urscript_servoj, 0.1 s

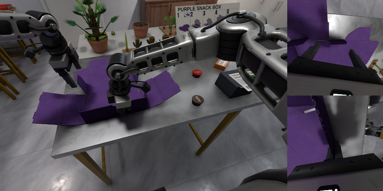R joints 91 20 -108 95 -91 68 -14, 428 -27 27, 3 8 -100, -100 0 -3, 2. L joints 104 15 -122 58 -65 66 -65, 606 127 110, 16 -6 -99, 97 -17 16, 95. Torso joints 365. Base. Camera 114 -23 438, 66 -20 -73, -28 -96 0
servoj([1.5954, 0.3438, -1.8791, 1.6657, -1.5810, 1.1871, -0.2514]) # right
rq_move(250) # right
servoj([1.8224, 0.2678, -2.1314, 1.0103, -1.1340, 1.1463, -1.1269]) # left
rq_move(35) # left
set_torso([0.365])
set_base([0.000, 0.000, 0.0000])

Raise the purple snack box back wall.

servoj([1.5637, 0.3361, -1.8977, 1.6398, -1.5817, 1.1756, -0.2526]) # right
rq_move(255) # right
servoj([1.7337, 0.2638, -2.0790, 0.8606, -1.0684, 1.1121, -1.1037]) # left
set_torso([0.364])
set_base([0.000, 0.000, -0.0001])
